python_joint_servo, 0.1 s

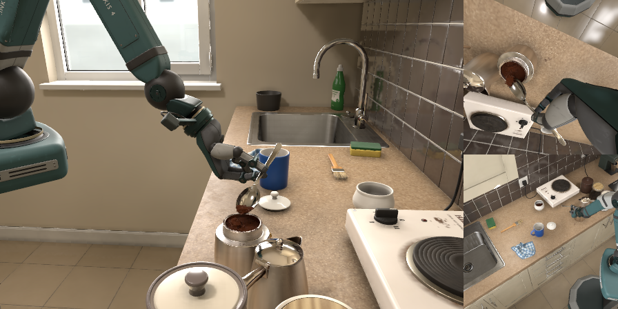R joints 51 21 132 -19 -160, 381 -435 157, 45 -88 -14, 16 24 -96, 0, tips 16 40 124, 17 52 124, 6 45 63. Torso joints 718. Camera -65 -890 412, 60 73 -33, 77 -64 -1
arm.servo_j([0.887, 0.359, 2.296, -0.323, -2.787])
arm.gripper.move(0.000)
arm.move_thumb(0.016, 0.040, 0.124)
arm.move_index(0.017, 0.052, 0.124)
arm.move_middle(0.006, 0.045, 0.063)
torso.move(0.718)

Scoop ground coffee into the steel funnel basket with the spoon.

arm.servo_j([0.890, 0.364, 2.280, -0.340, -2.676])
arm.move_thumb(0.016, 0.051, 0.120)
arm.move_index(0.019, 0.043, 0.121)
